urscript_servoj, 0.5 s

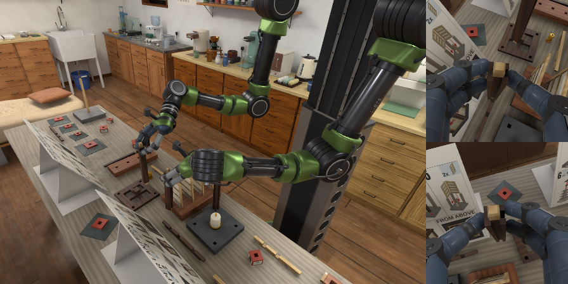R joints 11 -2 111 51 -79 62, 596 -207 310, 73 5 -68, 7 -100 0, 16, tips 0 -18 145, 12 15 147, -12 15 147. L joints -15 10 92 59 -94 41, 552 -65 281, 45 -59 -67, -81 -59 -2, 15, tips 0 16 146, 12 -16 147, -12 -16 147. Torso joints 779. Base. Camera 737 516 795, -43 -73 -54, -87 49 4
servoj([0.1894, -0.0301, 1.9395, 0.8888, -1.3856, 1.0749]) # right
rq_move(223) # right
set_thumb([0.000, -0.018, 0.145]) # right
set_index([0.012, 0.015, 0.147]) # right
set_middle([-0.012, 0.015, 0.147]) # right
servoj([-0.2558, 0.1661, 1.6142, 1.0220, -1.6402, 0.7119]) # left
rq_move(226) # left
set_thumb([0.000, 0.016, 0.146]) # left
set_index([0.012, -0.016, 0.147]) # left
set_middle([-0.012, -0.016, 0.147]) # left
set_torso([0.779])
set_base([0.000, 0.000, 0.0000])

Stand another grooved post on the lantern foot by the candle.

servoj([0.1918, -0.0304, 1.9396, 0.8905, -1.3869, 1.0735]) # right
rq_move(253) # right
set_thumb([0.000, -0.010, 0.143]) # right
set_index([0.012, 0.009, 0.144]) # right
set_middle([-0.012, 0.009, 0.145]) # right
servoj([-0.2577, 0.1660, 1.6148, 1.0210, -1.6392, 0.7133]) # left
rq_move(255) # left
set_thumb([0.000, 0.008, 0.142]) # left
set_index([0.012, -0.008, 0.144]) # left
set_middle([-0.012, -0.009, 0.145]) # left
set_base([0.014, 0.102, -0.0858])
